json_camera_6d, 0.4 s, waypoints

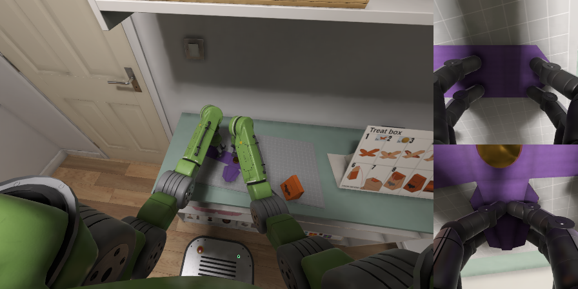R 129 13 831, 15 31 94, -90 -36 26, 0, tips 19 -5 147, 18 9 147, -18 30 148, -18 -28 148. L -21 32 835, 1 59 81, -90 -35 26, 51, tips 18 33 147, 18 -34 147, -18 -33 147, -18 33 146. Base. Camera 1515, 0 -59 -81
{"right": {"position": [0.129, 0.013, 0.831], "rotation": [-0.418, 0.880, -0.228, -0.896, -0.358, 0.261], "gripper": 0.000, "thumb": [0.019, -0.005, 0.147], "index": [0.018, 0.009, 0.147], "middle": [-0.018, 0.030, 0.148], "ring": [-0.018, -0.028, 0.148]}, "left": {"position": [-0.021, 0.032, 0.835], "rotation": [-0.441, 0.729, -0.523, -0.897, -0.355, 0.263], "gripper": 0.051, "thumb": [0.018, 0.033, 0.147], "index": [0.018, -0.034, 0.147], "middle": [-0.018, -0.033, 0.147], "ring": [-0.018, 0.033, 0.146]}, "base": [0.000, 0.000, 0.000]}

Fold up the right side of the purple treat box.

{"right": {"position": [0.130, 0.012, 0.832], "rotation": [-0.421, 0.875, -0.239, -0.896, -0.360, 0.258], "gripper": 0.000, "thumb": [0.019, 0.008, 0.140], "index": [0.018, -0.009, 0.138], "middle": [-0.018, 0.010, 0.141], "ring": [-0.018, -0.006, 0.141]}, "left": {"position": [-0.021, 0.036, 0.838], "rotation": [-0.442, 0.727, -0.525, -0.897, -0.357, 0.261], "gripper": 0.053, "thumb": [0.018, 0.033, 0.147], "index": [0.018, -0.035, 0.148], "middle": [-0.018, -0.033, 0.147], "ring": [-0.018, 0.035, 0.147]}, "base": [0.000, 0.000, 0.000]}
